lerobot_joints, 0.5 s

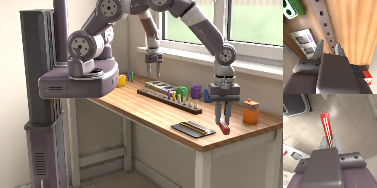R joints 11 39 27 72 0 42 -100, 519 -274 973, 0 0 -100, 100 -1 0, 19. L joints 58 45 22 73 0 40 -143, 310 591 955, 0 0 -100, -100 -9 0, 41. Torso joints 798. Base. Camera 264 -1448 1371, -1 97 -25, 100 1 -1
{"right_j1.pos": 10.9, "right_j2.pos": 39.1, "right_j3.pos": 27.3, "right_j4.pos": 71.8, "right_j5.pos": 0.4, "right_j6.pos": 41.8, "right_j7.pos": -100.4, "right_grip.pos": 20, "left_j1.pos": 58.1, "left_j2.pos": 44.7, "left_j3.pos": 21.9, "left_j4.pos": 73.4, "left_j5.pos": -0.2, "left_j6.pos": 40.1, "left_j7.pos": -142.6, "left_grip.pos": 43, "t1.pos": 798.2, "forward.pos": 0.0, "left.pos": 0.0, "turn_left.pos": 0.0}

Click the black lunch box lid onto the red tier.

{"right_j1.pos": 11.0, "right_j2.pos": 39.1, "right_j3.pos": 27.4, "right_j4.pos": 71.8, "right_j5.pos": 0.4, "right_j6.pos": 41.7, "right_j7.pos": -100.5, "right_grip.pos": 0, "left_j1.pos": 56.5, "left_j2.pos": 42.3, "left_j3.pos": 23.5, "left_j4.pos": 76.3, "left_j5.pos": -0.1, "left_j6.pos": 38.0, "left_j7.pos": -140.5, "left_grip.pos": 43, "t1.pos": 798.2, "forward.pos": 0.1, "left.pos": 0.5, "turn_left.pos": 0.0}
